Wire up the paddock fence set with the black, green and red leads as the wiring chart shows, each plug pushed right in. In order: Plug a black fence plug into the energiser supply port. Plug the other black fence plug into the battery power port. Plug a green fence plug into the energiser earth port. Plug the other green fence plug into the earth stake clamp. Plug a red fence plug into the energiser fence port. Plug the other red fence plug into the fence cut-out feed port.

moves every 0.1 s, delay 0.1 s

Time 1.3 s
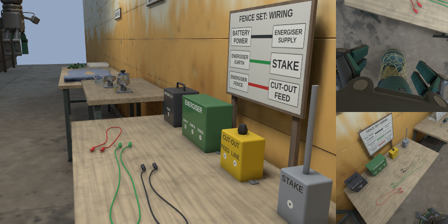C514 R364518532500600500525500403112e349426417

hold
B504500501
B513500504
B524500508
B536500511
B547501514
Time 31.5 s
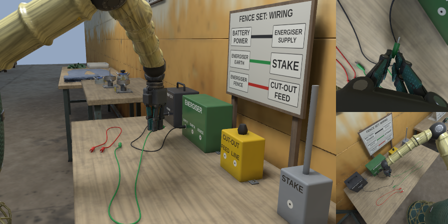C514 R490586536500600501567501426012e467474430

R533509507500525499500e503505517
R530512507500520499500e504507516
R525511506500515499500e504508514
R517509504500509499500
R510507503500505499500
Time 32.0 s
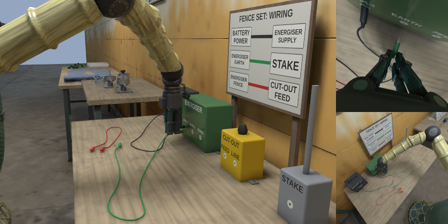C514 R506591539501600500534500406012e469477438

R505503502
hold
hold
R499500500
hold
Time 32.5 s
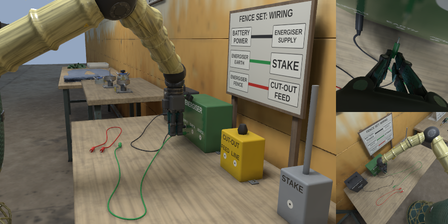C514 R508592540501600500531500405012e469478440

R500500500
hold
R501499502501501500500
R502499504501501499500
R503500505500501499500
R503500505500502499500
R504500504
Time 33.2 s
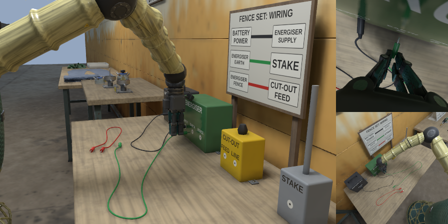C514 R509592542502600501530500405012e469478441

R505499502
R505499502
R505500502
R505500502
R505500501
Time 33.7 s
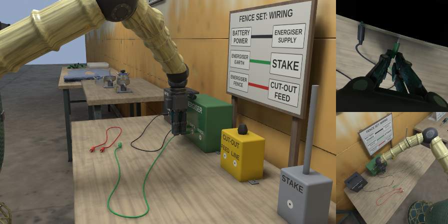C514 R512592543502600501529500404012e469479443

R504500501
hold
hold
hold
R501499500500500498500
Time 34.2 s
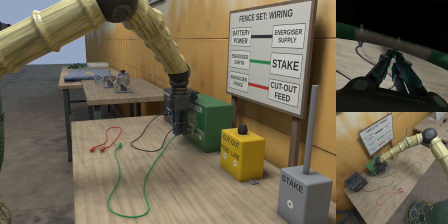C514 R513592543502600501529500404012e470479444

R501499500501500497500
R502499501501500497500e500499497
R504498501501500497500
R505498501
R507498502
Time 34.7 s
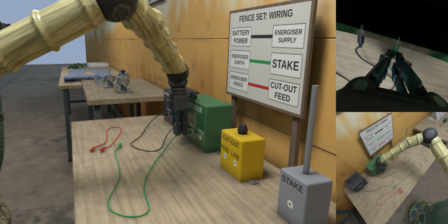C514 R513592543505600502529500404012e469479443

R508498502
R509498502
R508499502
hold
R503500501
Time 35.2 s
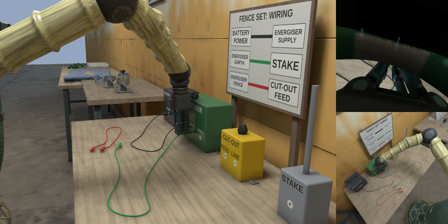C514 R514592544505600501529500404012e470480444

R500500500
R499500500
hold
hold
R500500500500500499515
hold
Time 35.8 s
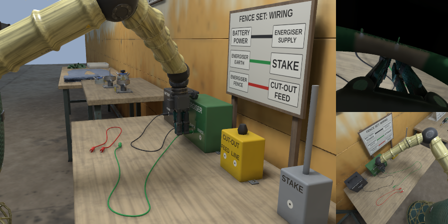C514 R514592544506600502529500404012e469479444

hold
hold
R498497499
R494491499
R486484497500498500500
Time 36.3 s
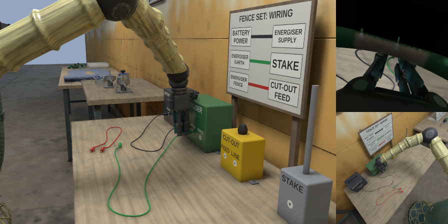C514 R514592544507600502529500404027e469478444

R474478494500493501500e493485483
R465480491500486501500e494487478
R461488491499478501500e495491478
R460497491499472502500e498498480
R459500492499469502500e500501481
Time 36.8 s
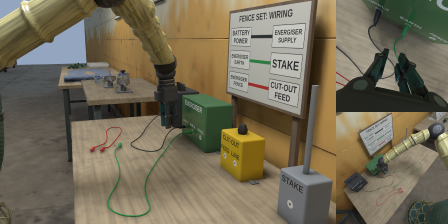C514 R500583540506600503548500412027e466471435

R460500491498468502500e501503483
R459500492498467502500e501503485
R460501492498468502500e501504487
R460502492498468501500e502504489
R460507492498468501500e503506492
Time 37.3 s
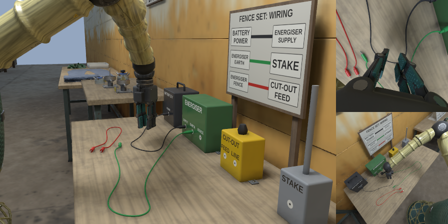C514 R478583535502600503589500454027e465472426

R460514492498468501500e504507497
R463520493498471501500e506510500
R470521494499476501500
R480518496499484501500
R490511498500492501500
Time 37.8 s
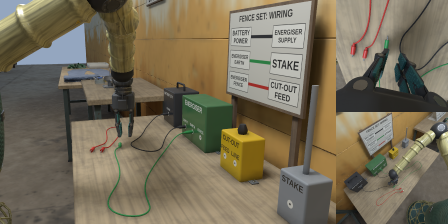C514 R458591531501600501600499508027e468476425

R496504500
R499501500500500500500
hold
hold
R499502500500500500492
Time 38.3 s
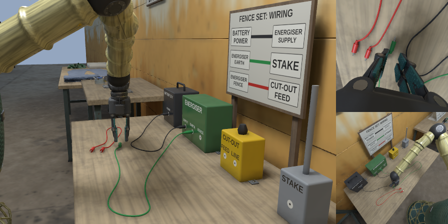C514 R455594530500600501599500515027e468477426

R498505499
R497511499499500500500
R496515500
R497516500e505509506
R499514499
